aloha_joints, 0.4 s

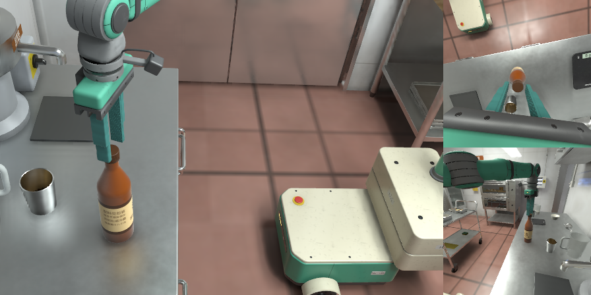R joints -16 99 -92 46 98 -94 81, 681 473 263, 0 0 -100, 33 94 0, 46. Camera 572 1149 911, -10 -72 -69, -99 6 8
[-0.272, 1.720, -1.614, 0.804, 1.707, -1.646, 1.417, 0.36]

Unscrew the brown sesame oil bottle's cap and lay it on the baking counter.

[-0.280, 1.700, -1.614, 0.793, 1.693, -1.633, 1.591, 0.36]
